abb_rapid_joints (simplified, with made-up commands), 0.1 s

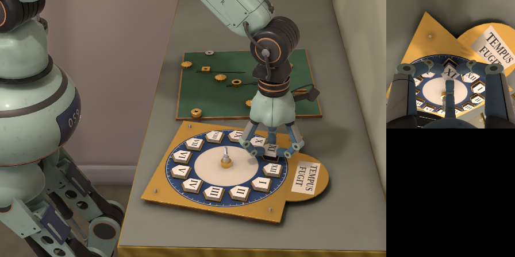R joints 16 46 77 3 50 71, 561 -169 32, -1 0 -100, 2 -100 0, 27, tips 0 -22 132, 18 10 132, -20 10 132. Torso joints 287. Base. Camera 597 -1147 781, -16 80 -57, 99 16 -5
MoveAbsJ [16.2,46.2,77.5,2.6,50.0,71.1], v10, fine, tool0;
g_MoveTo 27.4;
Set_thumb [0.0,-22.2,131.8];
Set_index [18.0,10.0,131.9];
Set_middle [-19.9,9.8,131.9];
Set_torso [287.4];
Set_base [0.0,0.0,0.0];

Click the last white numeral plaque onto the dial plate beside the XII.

MoveAbsJ [16.2,46.7,77.3,2.6,49.7,69.7], v30, fine, tool0;
g_MoveTo 12.5;
Set_thumb [0.0,-16.6,129.2];
Set_index [7.9,5.2,125.8];
Set_middle [-9.0,3.8,125.9];
Set_base [-0.1,0.2,0.0];
